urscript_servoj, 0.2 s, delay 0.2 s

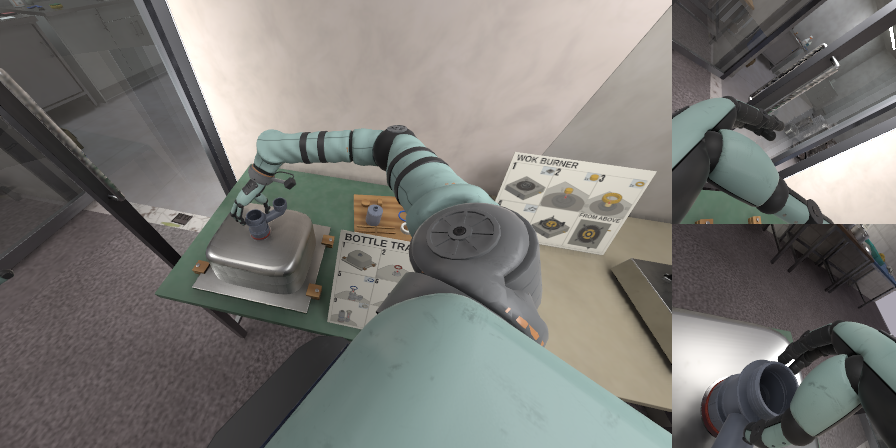R joints 61 59 -64 81 128 -65 -38, 518 -210 220, 1 -1 -100, 20 98 -1, 59, tips 12 4 104, 18 75 105, 3 75 105. L joints 15 33 -6 131 47 -54 131, 480 149 432, 43 -90 10, -88 -39 27, 81, tips 13 10 103, 18 -89 104, 3 -89 105. Torso joints 324. Base. Head -46 49. Camera 73 -57 709, 42 -47 -78, -72 -70 4
servoj([1.0684, 1.0242, -1.1256, 1.4223, 2.2363, -1.1296, -0.6686]) # right
rq_move(70) # right
set_thumb([0.012, 0.004, 0.104]) # right
set_index([0.018, 0.075, 0.105]) # right
set_middle([0.003, 0.075, 0.105]) # right
servoj([0.2656, 0.5751, -0.1112, 2.2928, 0.8210, -0.9380, 2.2842]) # left
rq_move(0) # left
set_thumb([0.013, 0.010, 0.103]) # left
set_index([0.018, -0.089, 0.104]) # left
set_middle([0.003, -0.089, 0.105]) # left
set_torso([0.324])
set_base([0.000, 0.000, 0.0000])
set_head([-0.8022, 0.8525])

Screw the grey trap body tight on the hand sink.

servoj([1.1446, 0.8263, -1.0882, 1.0709, 2.5593, -1.7190, -1.1036]) # right
rq_move(69) # right
set_thumb([0.012, 0.003, 0.104]) # right
servoj([0.2642, 0.5743, -0.1110, 2.2973, 0.8198, -0.9398, 2.2856]) # left
set_base([0.000, 0.000, -0.0001])
set_head([-0.8011, 0.8520])
